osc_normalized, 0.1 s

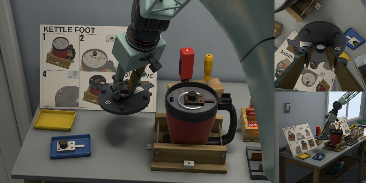R 954 439 196, 31 25 -92, -62 78 0, 44. Camera -153 308 1007, 80 7 -59, 7 -100 -1

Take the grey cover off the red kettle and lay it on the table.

[0.004, 0.018, -0.147, 0.002, -0.001, 0.018, 0.61]
